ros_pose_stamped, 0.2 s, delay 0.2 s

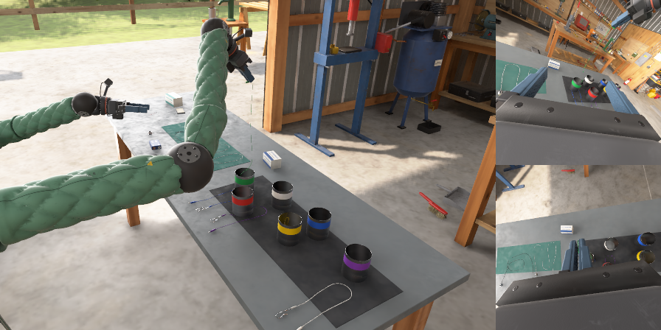R 1053 -98 452, 65 -6 -76, -9 -100 0, 5. L 798 186 314, 84 -54 -10, -50 -82 27, 110. Camera 169 -1083 833, 59 65 -48, 75 -66 3
right_pose: {position: {x: 1.0525, y: -0.0983, z: 0.4518}, orientation: {x: 0.937, y: -0.042, z: 0.346, w: 0.017}}
right_gripper: {position: 0.0046}
left_pose: {position: {x: 0.7975, y: 0.1858, z: 0.3142}, orientation: {x: 0.735, y: -0.111, z: 0.610, w: 0.275}}
left_gripper: {position: 0.1100}

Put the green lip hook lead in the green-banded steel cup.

right_pose: {position: {x: 1.0450, y: -0.0976, z: 0.4455}, orientation: {x: 0.938, y: -0.043, z: 0.343, w: 0.014}}
right_gripper: {position: 0.0000}
left_pose: {position: {x: 0.7981, y: 0.1860, z: 0.3139}, orientation: {x: 0.735, y: -0.111, z: 0.610, w: 0.274}}
